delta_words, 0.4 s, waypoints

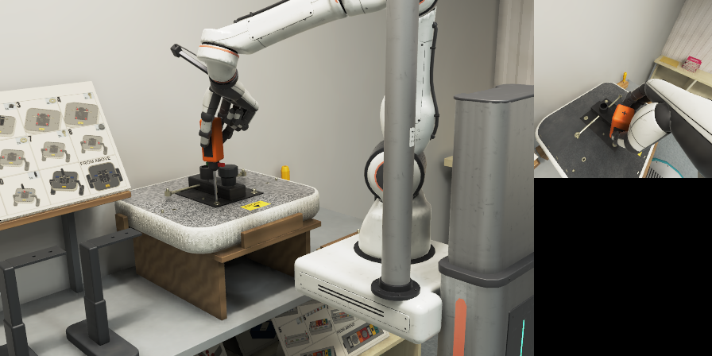R -146 319 1526, -35 92 19, 48 0 88, 35, tips 21 37 177, 34 93 178, 8 94 177, -14 61 79, -31 60 72. Base. Camera 748, -1 27 96, 100 3 0

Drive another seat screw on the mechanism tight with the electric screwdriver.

R down 1 tipaway 0 close 15t504541486i497479493m499482493r500500500l501500500 B500500500
